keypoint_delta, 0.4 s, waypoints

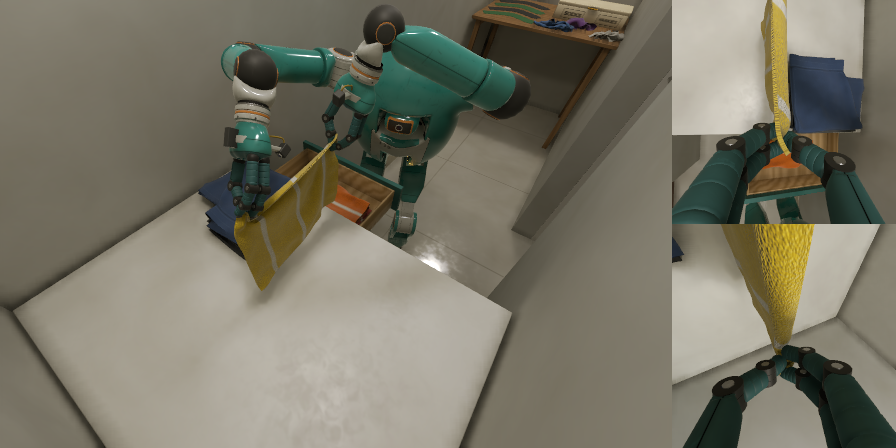R -155 400 375, -10 71 -69, 74 -42 -53, 0, tips 0 -6 146, 12 5 147, -12 1 146. L 5 401 586, -35 93 -8, -77 -23 60, 0, tips 0 6 146, 12 -5 147, -12 -5 147. Base. Camera 1490, 2 76 65, 100 -2 0

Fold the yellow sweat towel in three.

R502521503498500500499501501t500522487i500480490m500484491 L501521502498499498498499498t500472482i500522488m500523487 B500500500
